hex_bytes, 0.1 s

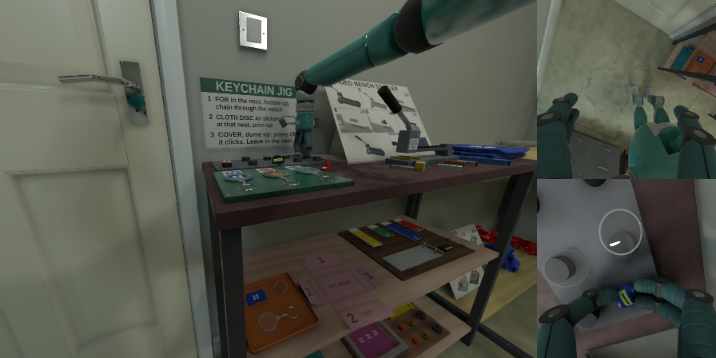R 118 90 623, 0 100 0, -9 0 100, 19, tips 0 -19 129, 12 17 130, -12 17 131. L -359 -174 -67, 0 100 0, 70 0 72, 126, tips 0 75 145, 12 -74 147, -12 -74 147. Base. Head -46 15. Camera 98, 0 25 97, 100 0 0

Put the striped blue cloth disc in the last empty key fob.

8008007CC800800800DCD800800800800800800800800800800800800800800800000800800800800800800800800800800800800800800
